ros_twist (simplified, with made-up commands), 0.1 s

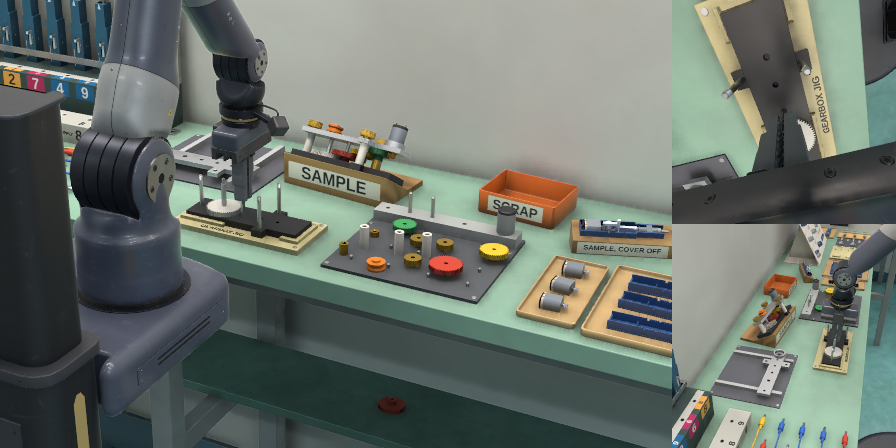R 384 11 58, 1 1 -100, -100 0 -1, 4. Base. Camera -1055 -851 782, 82 39 -42, 44 -90 1

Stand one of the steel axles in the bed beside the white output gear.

twist: {linear: {x: 0.005, y: -0.009, z: 0.000}, angular: {x: 0.00, y: 0.01, z: 0.03}}
gripper: {position: 0.000}
cmd_vel: {linear: {x: 0.000, y: 0.000}, angular: {z: 0.00}}
